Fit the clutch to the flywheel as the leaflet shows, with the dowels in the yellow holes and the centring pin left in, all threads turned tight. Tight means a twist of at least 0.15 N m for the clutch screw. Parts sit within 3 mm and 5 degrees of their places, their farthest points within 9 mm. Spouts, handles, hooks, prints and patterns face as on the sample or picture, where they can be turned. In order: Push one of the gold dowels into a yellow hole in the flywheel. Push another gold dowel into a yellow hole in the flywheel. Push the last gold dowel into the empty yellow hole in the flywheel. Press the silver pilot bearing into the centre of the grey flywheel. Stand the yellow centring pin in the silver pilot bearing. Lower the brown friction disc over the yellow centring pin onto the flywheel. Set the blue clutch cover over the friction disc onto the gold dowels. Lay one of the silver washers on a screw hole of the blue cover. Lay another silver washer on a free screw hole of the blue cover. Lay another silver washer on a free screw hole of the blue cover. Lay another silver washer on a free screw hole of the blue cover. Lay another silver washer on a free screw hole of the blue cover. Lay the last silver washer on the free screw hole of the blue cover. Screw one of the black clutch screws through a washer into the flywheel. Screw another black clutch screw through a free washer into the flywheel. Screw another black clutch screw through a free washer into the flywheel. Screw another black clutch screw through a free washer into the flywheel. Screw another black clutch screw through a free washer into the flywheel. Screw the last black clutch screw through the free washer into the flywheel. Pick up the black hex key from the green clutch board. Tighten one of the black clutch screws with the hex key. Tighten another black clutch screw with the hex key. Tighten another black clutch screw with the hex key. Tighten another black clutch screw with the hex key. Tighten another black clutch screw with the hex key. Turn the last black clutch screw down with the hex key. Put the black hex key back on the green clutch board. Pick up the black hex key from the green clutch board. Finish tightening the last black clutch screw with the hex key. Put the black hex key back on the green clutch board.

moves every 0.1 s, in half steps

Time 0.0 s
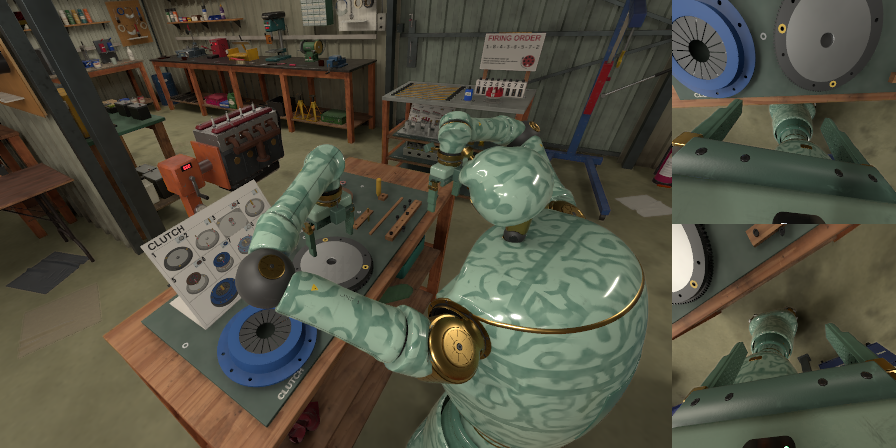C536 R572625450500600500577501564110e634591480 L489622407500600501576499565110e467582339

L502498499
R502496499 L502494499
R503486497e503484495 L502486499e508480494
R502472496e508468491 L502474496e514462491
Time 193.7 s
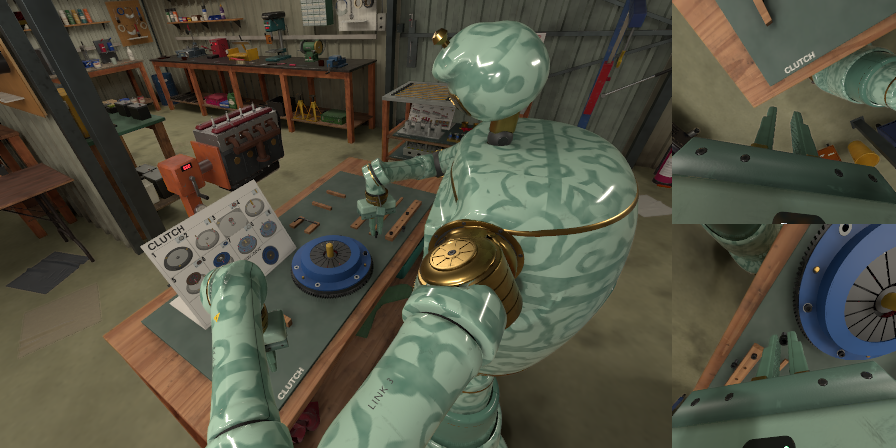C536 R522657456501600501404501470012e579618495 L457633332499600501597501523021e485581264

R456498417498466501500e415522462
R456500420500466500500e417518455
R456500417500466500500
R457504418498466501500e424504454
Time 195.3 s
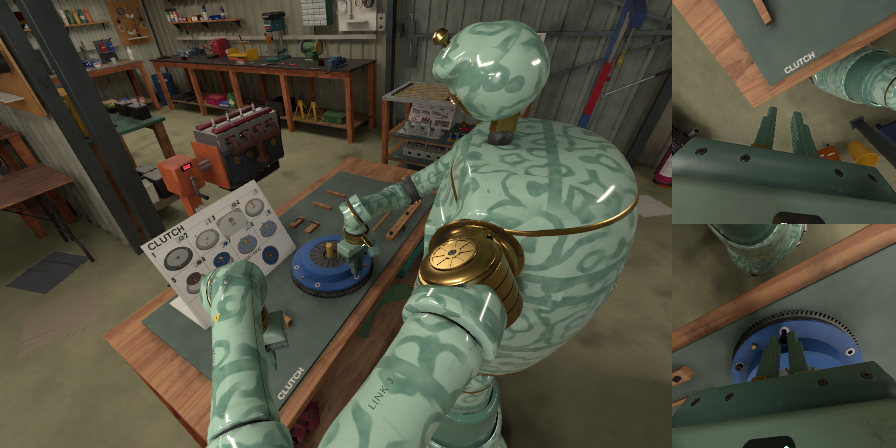C536 R504666425499600503427501431012e553628474 L457633332499600501597500523021e485581264

R500508500
R500504500501500502500
R501506502
R503508500
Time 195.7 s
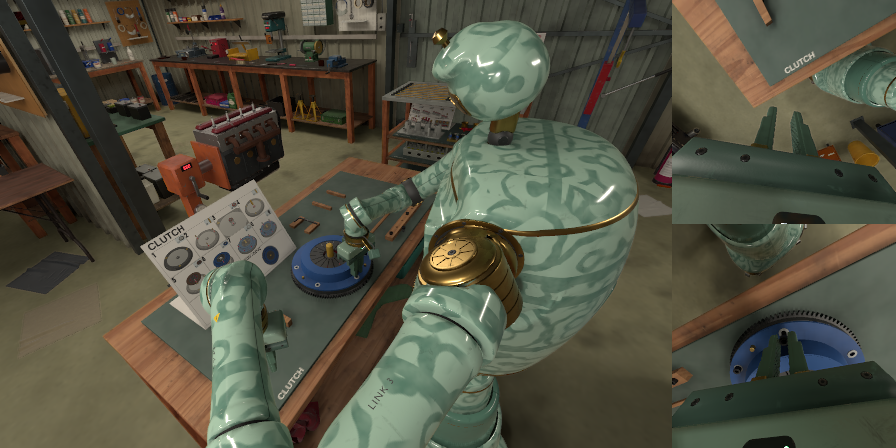C536 R504668425498600503428501431012e554629473 L457633332499600501597500523021e485581264

R502510499
R500510500
R500508500e506510492
R501506502
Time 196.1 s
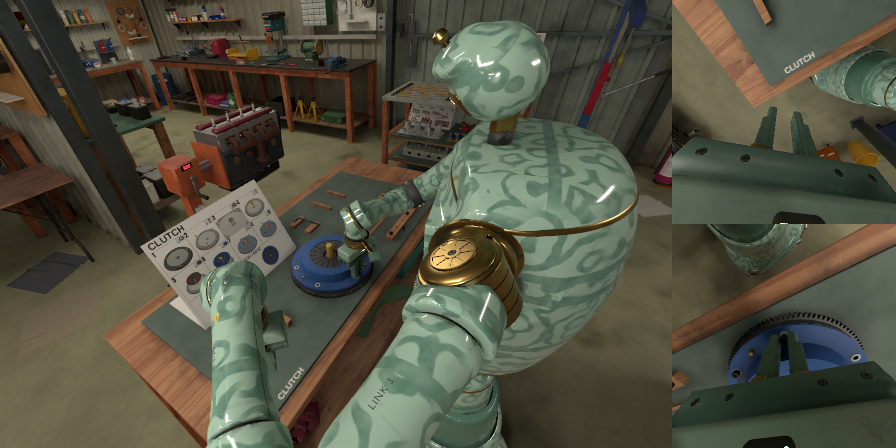C536 R505671425498600503428501431012e555631472 L457633332499600501597500523021e485581264

R500502500
hold
hold
R500502500500500500510
hold
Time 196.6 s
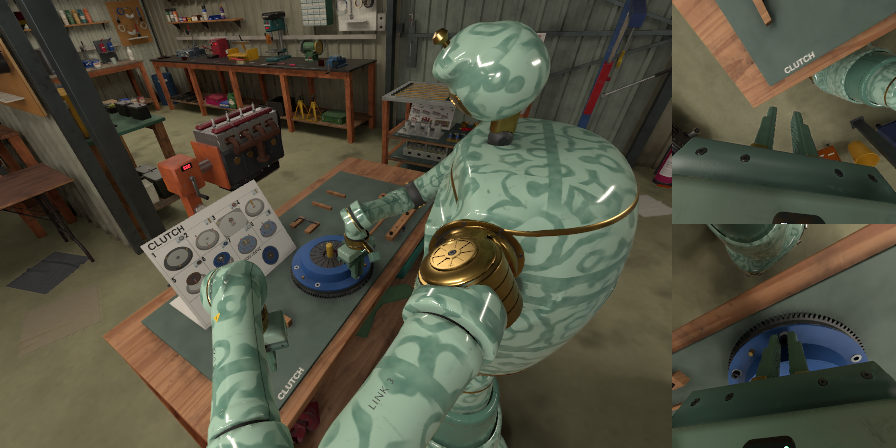C536 R505671425498600503428501431022e555631472 L457633332499600501597500523021e485581264

R504502492499500498500
R509496477496500495500
R513494478496502495500
R515498496496500498492
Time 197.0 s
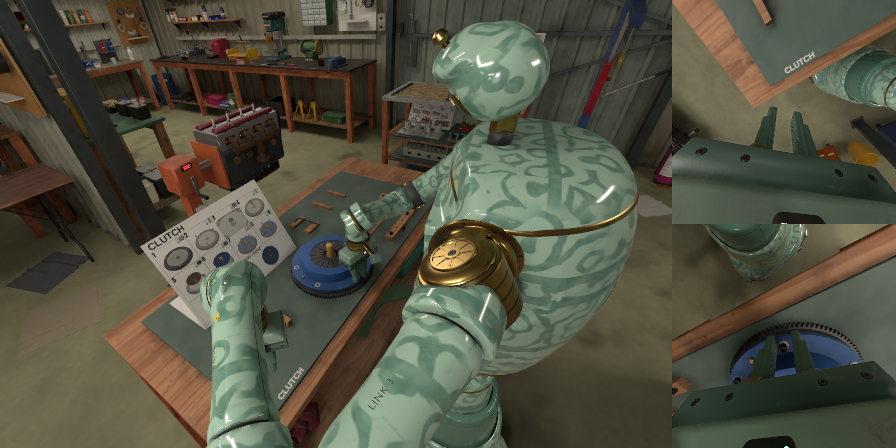C536 R506670421501600501427501431022e554631471 L457633332499600501597500523021e485581264

R507500518
R490500535500500500500
R479500531
R479500518
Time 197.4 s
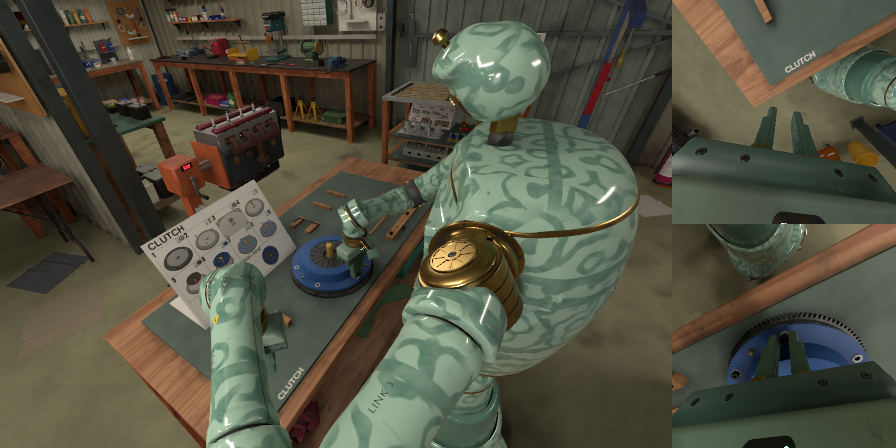C536 R504670426501600500428501431014e556631473 L456633331499600501597500523021e486581264

R495500494e490504488
R514500470e493508482
R521498469
R517498486
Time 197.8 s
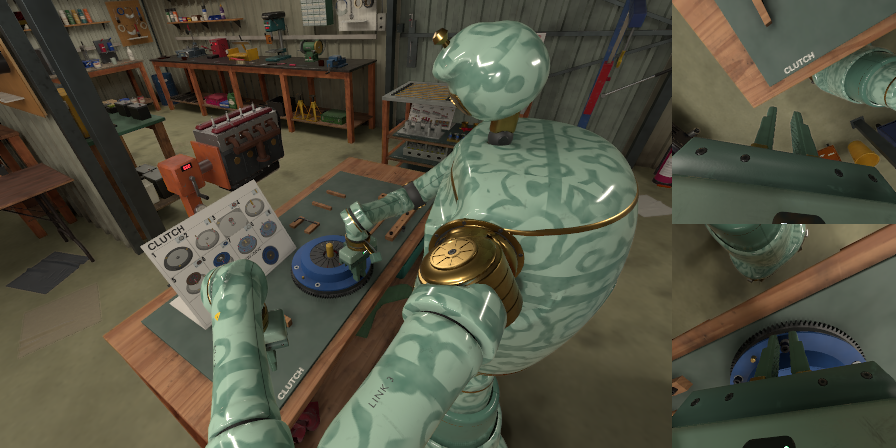C536 R507671422501600501427501431014e555631471 L457633332499600501597500523021e485581265

R505498509
R490500532
R480500530
R482502515
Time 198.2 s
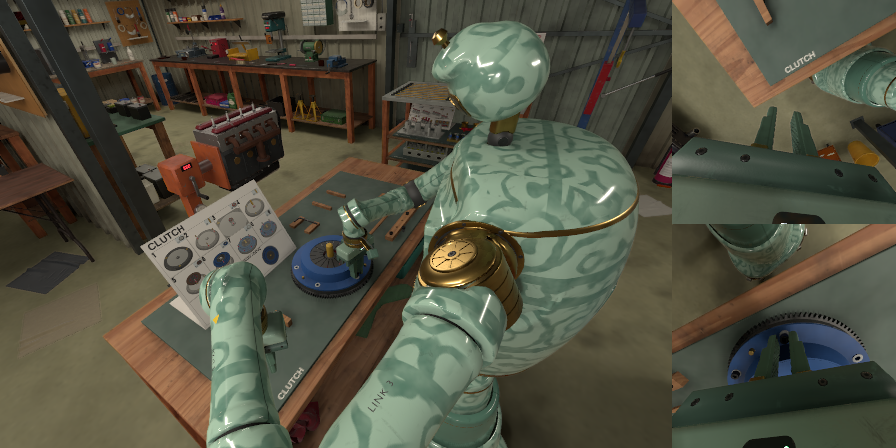C536 R504670425501600500428500431015e556631473 L457633331499600501597500523021e486581264

R495502491
R513500468
R521498469
R520498486
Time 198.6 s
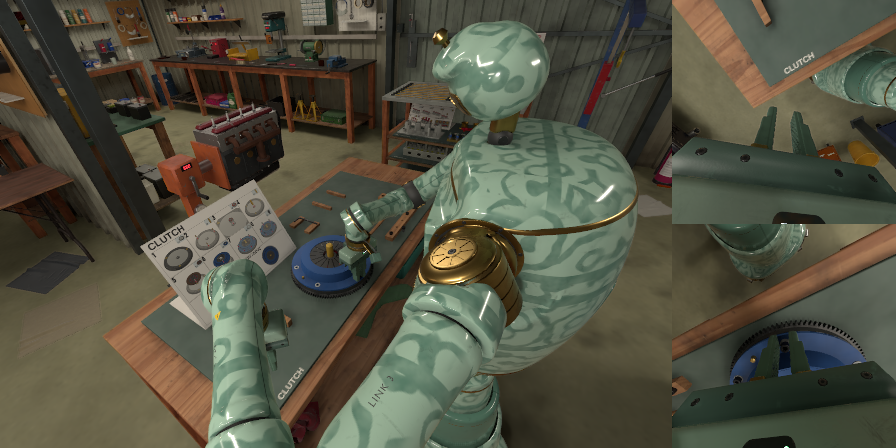C536 R507671422501600501427501431014e554631472 L457633332499600501597500523021e485581265

R506498508e514504504
R490500532
R480500530
R482502515
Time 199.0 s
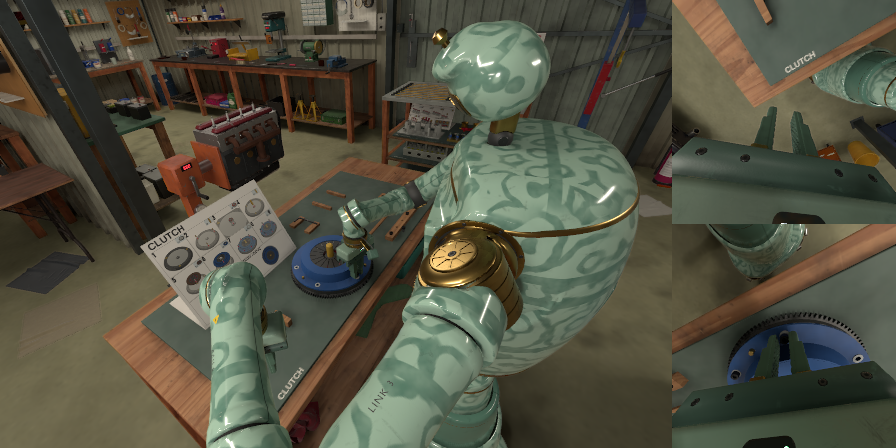C536 R504671425501600500428501431015e556631473 L457633331499600501597500523021e486581264

R495500491
R513500468
R521498469
R520498486
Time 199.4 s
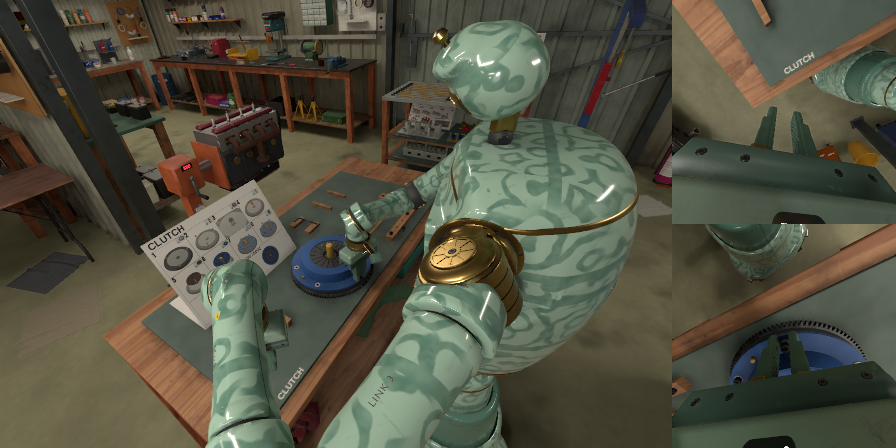C536 R506671423501600501427501431014e555631472 L457633332499600501597500523021e485581265

R505498509
R489500533
R480500530e505502503
R482500515
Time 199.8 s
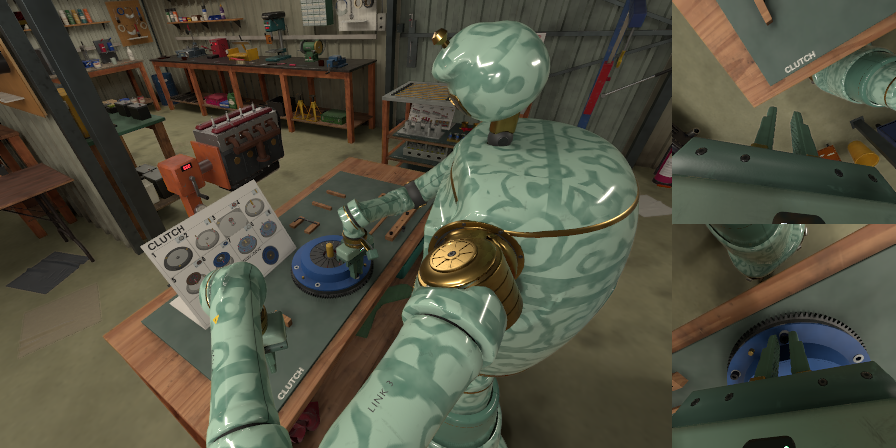C536 R504671425501600500428501431015e556631473 L457633331499600501597500523021e486581264

R497500490
R513500468
R521500469
R518498485
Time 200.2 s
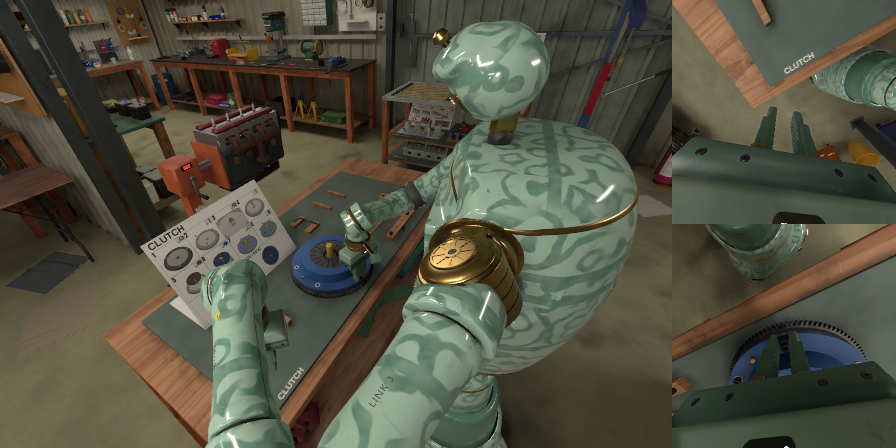C536 R507671422501600501427501431014e555632471 L457633332499600501597500523021e485581265

R505498509
R489500533
R480500530
R483502514
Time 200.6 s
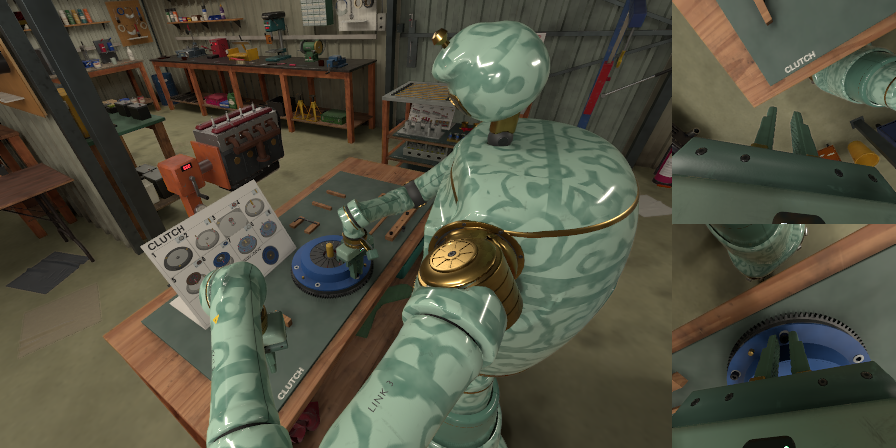C536 R504671426501600500427501431014e556631473 L456633331499600501597500523021e486581264

R497500490
R513500468e493508482
R521498469
R518498485
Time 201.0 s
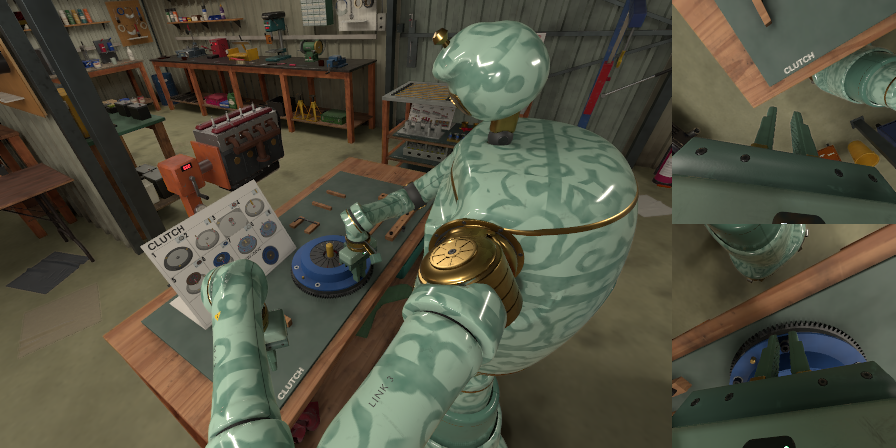C536 R507671422501600501427501431014e555632471 L457633332499600501597500523021e485581265

R505500509
R490500532
R482500531
R483502514
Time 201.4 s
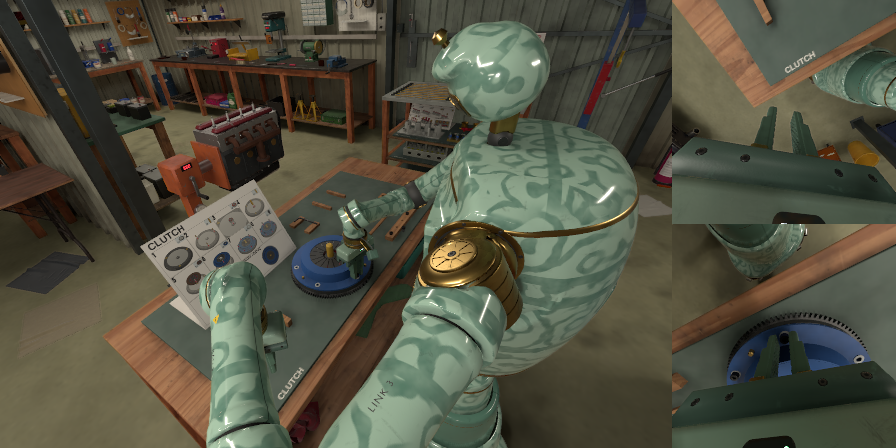C536 R504671425501600500428500431015e556631473 L457633331499600501597500523021e486581264

R495500491
R513500468
R521498469
R518498485
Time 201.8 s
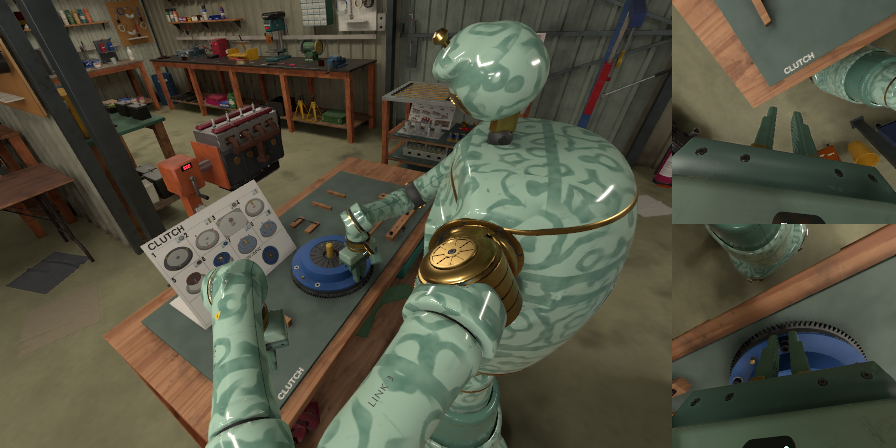C536 R507671422501600501427501431014e555631472 L457633332499600501597500523021e485581265

R505498509e514504504
R490500532
R482500531
R482502515
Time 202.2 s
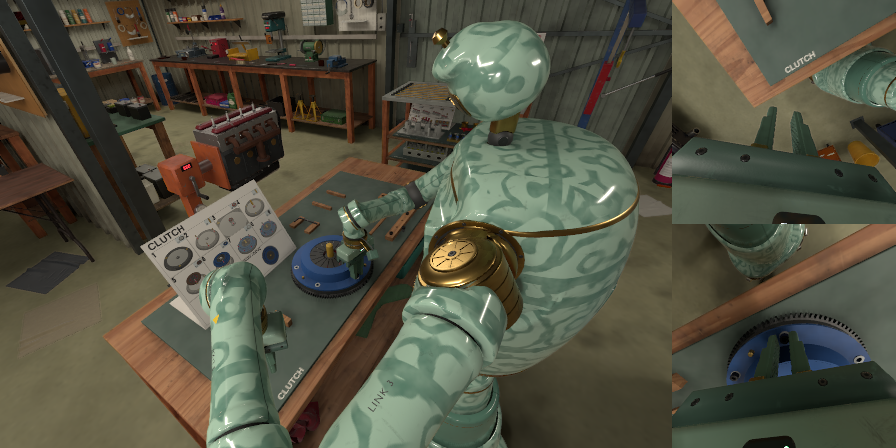C536 R504671426501600500428501431014e556632472 L456633331499600501597500523021e486581264

R495502491
R513500468
R521498469
R518498485
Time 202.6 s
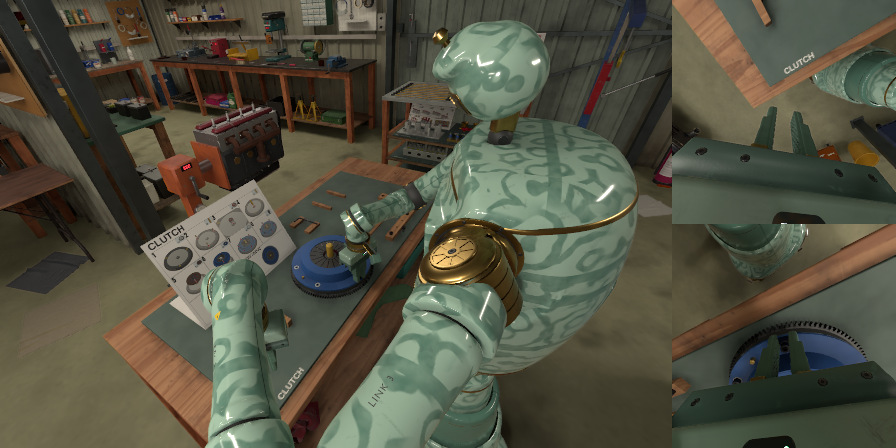C536 R507672422501600501427501431014e555632471 L457633332499600501597500523021e485581265

R505498509
R490500532
R480500530e504500505
R483500514e495502494
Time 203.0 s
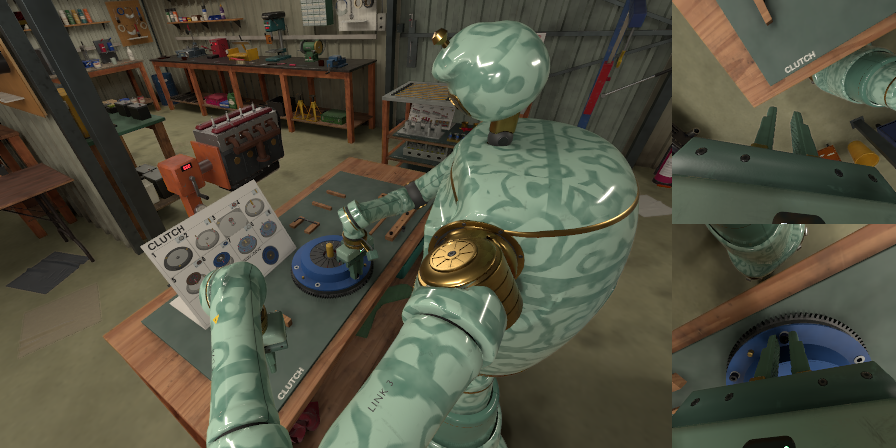C536 R504672426501600500428501431014e556632472 L457633331499600501597500523021e486581264

R497500490
R513500468
R521500469
R518498485
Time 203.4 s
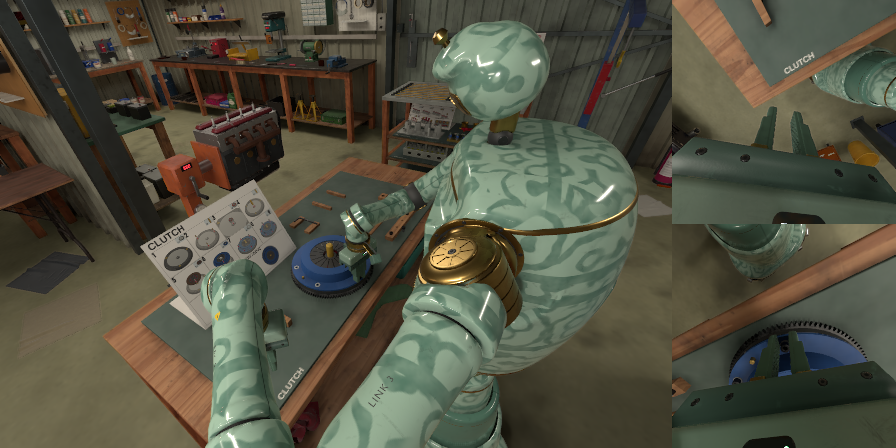C536 R506672423501600501427502431015e555632471 L457633332499600501597501523021e485581265

R506498508
R490500529
R483500530
hold
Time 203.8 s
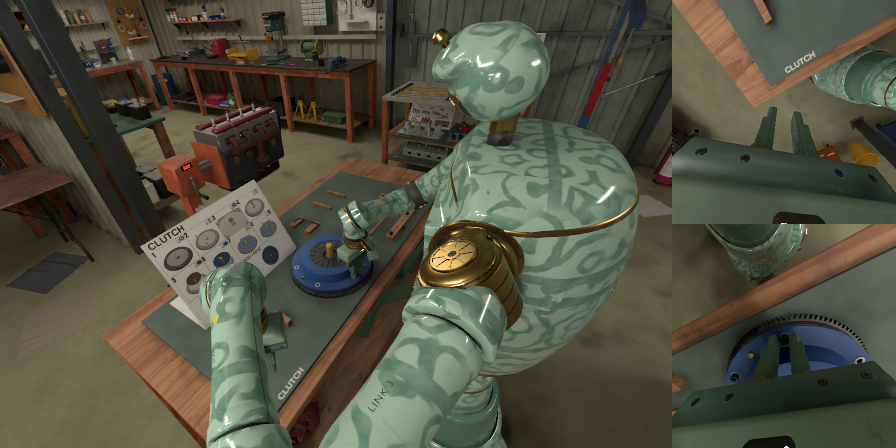C536 R504672425501600500428500431015e556632473 L456633331499600501597500523021e486581264

hold
hold
hold
R495502504
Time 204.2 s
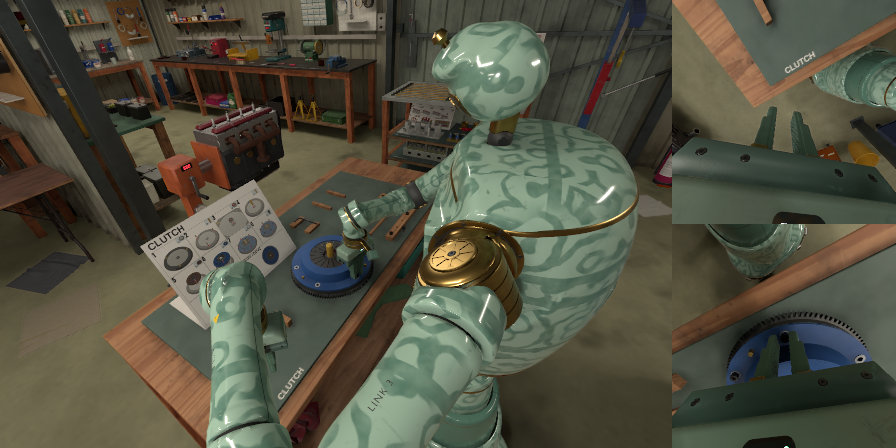C536 R504672426500600500427500431015e556632473 L457633332499600501597500523021e485581264

R493500498
R501500483
R512500471
R517498480e505508493
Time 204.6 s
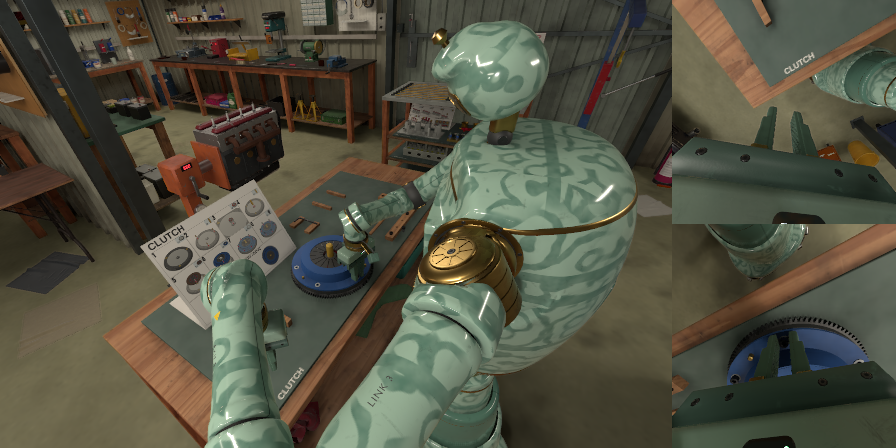C536 R506672423501600501427502431015e555631472 L457633332499600501597500523021e485581265

R515498496
R501498517
R488500529
R484502521
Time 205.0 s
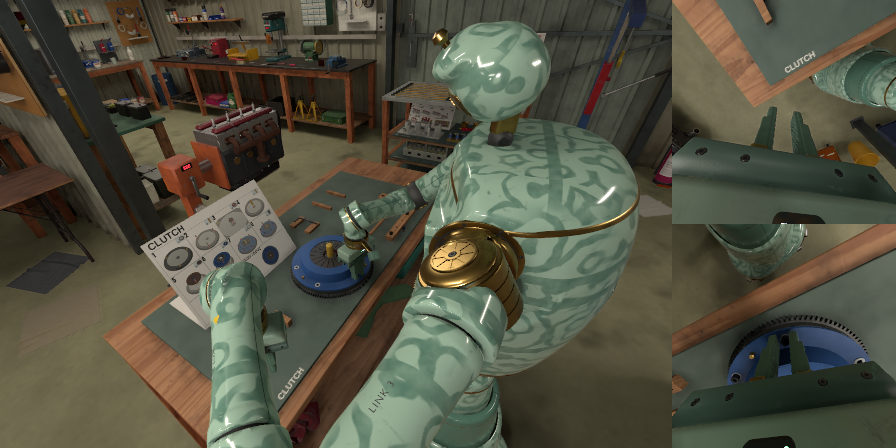C536 R505672425501600500428500431015e556632472 L457633331499600501597500523021e486581264

R485502504
R501500483
R512500471
R517500480
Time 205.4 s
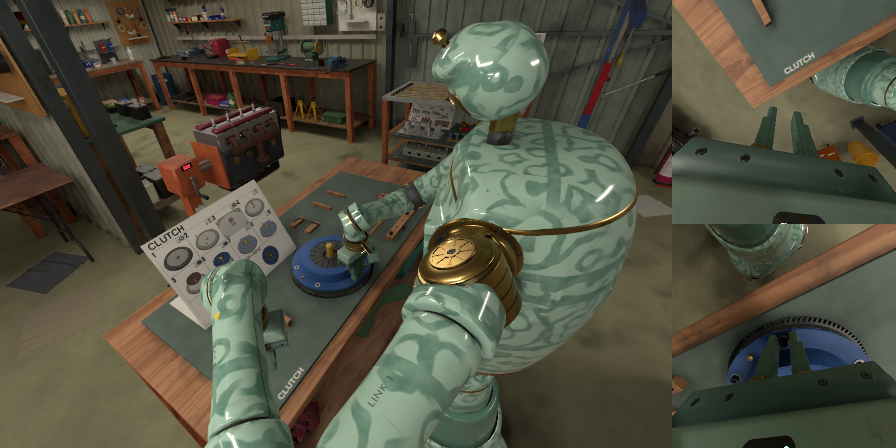C536 R505672424501600502427502431015e555632471 L457633332499600501597500523021e485582265

R515498496
R500498516
R488500526
R485500523
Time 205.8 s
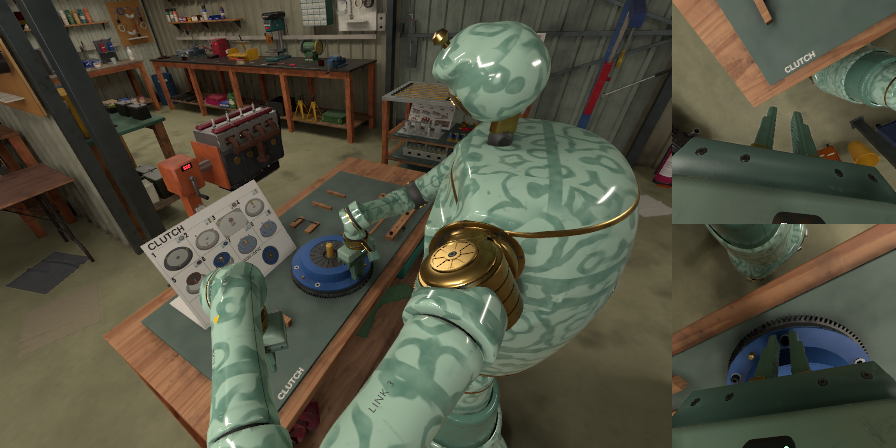C536 R505672425501600500428500431015e556632473 L457633331499600501597500523021e486581264

R492500509
R497500505
hold
hold
R502500499503500500508
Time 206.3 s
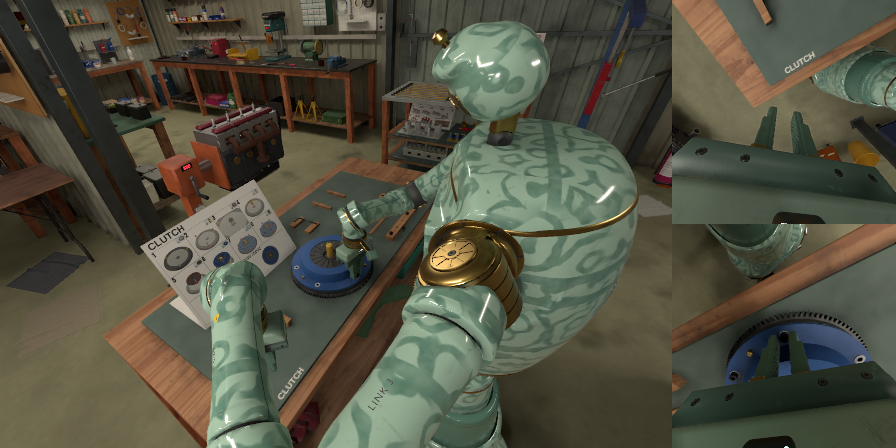C536 R504672426501600500427501431014e556631473 L457633332499600501597500523021e485581264

R505496496503500500510e499502496
R506478498500502500500e494492505
R508460506500504500500e487476522
R519456526500512500500e499468540
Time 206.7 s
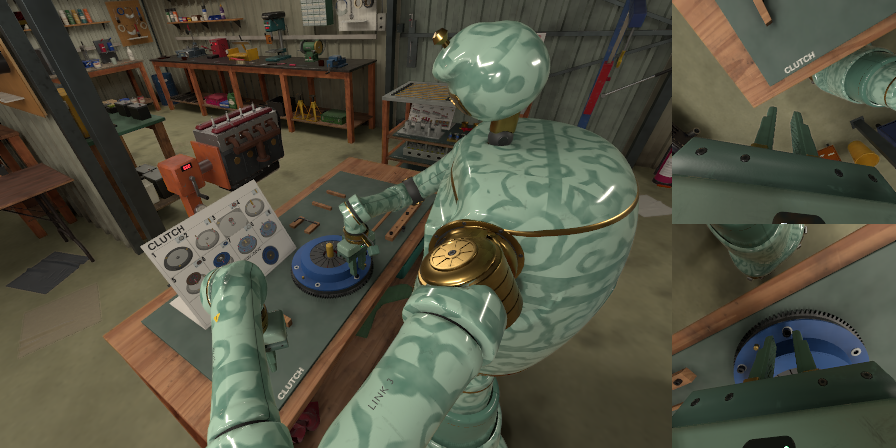C536 R506666426500600501426501433024e554629474 L457633332499600501597500523021e485581265

R533464545500520500500e521468553
R548480564499528498500e550476560
R559494576499536498500e576482559
R561498579500538500500e589480556
